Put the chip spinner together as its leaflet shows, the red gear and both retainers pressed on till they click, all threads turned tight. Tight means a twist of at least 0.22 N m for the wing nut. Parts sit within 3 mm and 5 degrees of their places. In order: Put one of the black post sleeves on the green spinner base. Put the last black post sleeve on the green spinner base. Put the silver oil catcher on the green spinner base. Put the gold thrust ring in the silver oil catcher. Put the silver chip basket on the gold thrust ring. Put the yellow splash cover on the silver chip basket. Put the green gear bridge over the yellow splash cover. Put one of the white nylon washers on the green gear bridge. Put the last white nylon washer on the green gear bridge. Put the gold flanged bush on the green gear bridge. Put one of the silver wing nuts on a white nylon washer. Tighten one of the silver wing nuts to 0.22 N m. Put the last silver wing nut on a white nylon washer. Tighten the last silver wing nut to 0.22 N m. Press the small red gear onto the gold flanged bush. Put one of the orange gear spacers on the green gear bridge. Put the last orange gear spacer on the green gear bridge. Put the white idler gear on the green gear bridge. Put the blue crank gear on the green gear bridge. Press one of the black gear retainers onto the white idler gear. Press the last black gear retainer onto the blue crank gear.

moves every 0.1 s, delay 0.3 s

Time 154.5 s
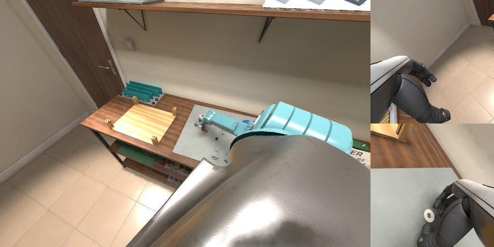C547 R532674400500600500487500599021t517522607i517572608m506544574e569595320 L363560219500600500589500455060t515491625i523416626m507415626e397553149 E451548

Rt500505499i500495500
Rt501505499
Ri500495500
Ri500495500
Rt500501500i501495500
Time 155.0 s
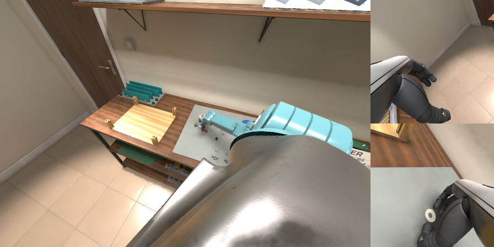C547 R532674400500600500487500599017t517525607i517569608m506544574e568595320 L363560219500600500589500455060t515491625i523416626m507415626e397553149 E451548

Rt500502500i501495500
Rt500503500i501495500
Rt500502500i499500500
Rt500501499i500499499
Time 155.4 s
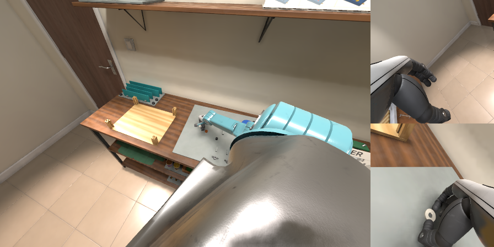C547 R532675400500600500487500599011t518528606i518564607m506544574e568595320 L363560219500600500589500455060t515491625i523416626m507415626e397553149 E451548

Rt500502498i500497498m500500497
Rt500502499
Rt500503499i501496499m500500497
Rm500500497
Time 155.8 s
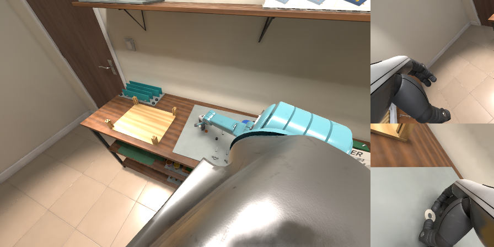C547 R532675400500600500487500599010t517529606i518563608m506544574e568595320 L363560219500600500589500455060t515491625i523416626m507415626e397553149 E451548

Rm500500497
Rm500500497
R500500500
R500499500m500500497
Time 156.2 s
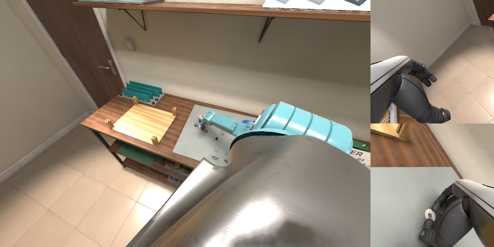C547 R532674400500600500487500599009t518530606i518563608m506544570e569595320 L363560219500600500589500455060t515491625i523416626m507415626e397553149 E451548

R501493501500501500500
R502484501500502500500
R506473503500504500500
R512465507500507500500
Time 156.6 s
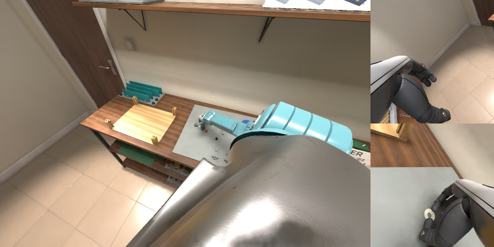C547 R532674400500600500487500599008t518530606i518563608m506544566e569595319 L363560219500600500589500455060t515491625i523416626m507415626e397553149 E451548

R518459510500509500500
R522457512500509500500e521478507
R524457513500510500500
R525457514499510500500
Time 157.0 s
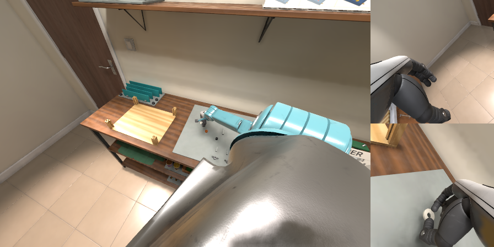C547 R535662402500600500494500600008t518530606i518563608m506544565e576590320 L363560219500600500589500455060t515491625i523416626m507415626e397553149 E451548

R525457513499510500500
R525456514500510500500
R524459513500510500500
R522463512500508499500
